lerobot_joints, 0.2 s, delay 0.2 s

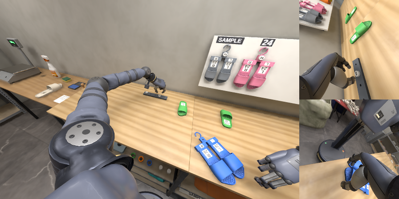R joints 88 33 -94 76 124 -97 -119, 500 -155 77, 4 10 -99, -94 33 0, 61, tips 15 8 124, 23 85 125, 6 85 125, -10 40 66, -21 39 60. L joints 70 70 -74 72 105 -49 -62, 611 499 63, 25 22 -94, -66 75 -1, 16, tips 15 -25 124, 16 -69 126, 6 -43 74, -10 -40 66, -21 -39 60. Torso joints 665. Base. Head 48 40. Camera 107 64 536, 51 57 -64, 74 -67 0
{"right_j1.pos": 87.5, "right_j2.pos": 33.4, "right_j3.pos": -93.7, "right_j4.pos": 76.1, "right_j5.pos": 124.4, "right_j6.pos": -97.5, "right_j7.pos": -119.0, "right_grip.pos": 64, "right_thumb_x.pos": 15.4, "right_thumb_y.pos": 8.3, "right_thumb_z.pos": 124.4, "right_index_x.pos": 23.3, "right_index_y.pos": 84.7, "right_index_z.pos": 125.2, "right_middle_x.pos": 6.3, "right_middle_y.pos": 84.7, "right_middle_z.pos": 125.0, "right_ring_x.pos": -10.1, "right_ring_y.pos": 40.1, "right_ring_z.pos": 66.3, "right_little_x.pos": -21.3, "right_little_y.pos": 39.2, "right_little_z.pos": 59.5, "left_j1.pos": 70.3, "left_j2.pos": 70.2, "left_j3.pos": -73.6, "left_j4.pos": 71.8, "left_j5.pos": 105.3, "left_j6.pos": -48.9, "left_j7.pos": -62.4, "left_grip.pos": 17, "left_thumb_x.pos": 15.0, "left_thumb_y.pos": -24.8, "left_thumb_z.pos": 124.4, "left_index_x.pos": 15.5, "left_index_y.pos": -68.5, "left_index_z.pos": 125.7, "left_middle_x.pos": 6.4, "left_middle_y.pos": -43.3, "left_middle_z.pos": 74.2, "left_ring_x.pos": -9.7, "left_ring_y.pos": -40.3, "left_ring_z.pos": 66.2, "left_little_x.pos": -21.5, "left_little_y.pos": -39.1, "left_little_z.pos": 59.8, "t1.pos": 665.1, "forward.pos": 0.0, "left.pos": 0.0, "turn_left.pos": 0.0, "pan.pos": 48.0, "tilt.pos": 39.9}

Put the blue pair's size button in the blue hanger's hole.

{"right_j1.pos": 87.5, "right_j2.pos": 33.4, "right_j3.pos": -93.7, "right_j4.pos": 76.1, "right_j5.pos": 124.4, "right_j6.pos": -97.5, "right_j7.pos": -119.0, "right_grip.pos": 64, "right_thumb_x.pos": 15.5, "right_thumb_y.pos": 8.1, "right_thumb_z.pos": 124.4, "right_index_x.pos": 23.3, "right_index_y.pos": 84.8, "right_index_z.pos": 125.2, "right_middle_x.pos": 6.3, "right_middle_y.pos": 84.9, "right_middle_z.pos": 125.1, "right_ring_x.pos": -10.4, "right_ring_y.pos": 40.2, "right_ring_z.pos": 65.8, "right_little_x.pos": -21.0, "right_little_y.pos": 39.3, "right_little_z.pos": 59.5, "left_j1.pos": 70.1, "left_j2.pos": 69.9, "left_j3.pos": -73.5, "left_j4.pos": 70.9, "left_j5.pos": 105.0, "left_j6.pos": -48.7, "left_j7.pos": -63.3, "left_grip.pos": 17, "left_thumb_x.pos": 15.1, "left_thumb_y.pos": -24.2, "left_thumb_z.pos": 124.5, "left_index_x.pos": 15.4, "left_index_y.pos": -69.0, "left_index_z.pos": 125.8, "left_middle_x.pos": 6.4, "left_middle_y.pos": -43.5, "left_middle_z.pos": 74.1, "left_ring_x.pos": -9.8, "left_ring_y.pos": -40.3, "left_ring_z.pos": 66.3, "left_little_x.pos": -20.8, "left_little_y.pos": -39.2, "left_little_z.pos": 59.3, "t1.pos": 665.1, "forward.pos": 0.0, "left.pos": 0.0, "turn_left.pos": 0.0, "pan.pos": 47.9, "tilt.pos": 39.9}
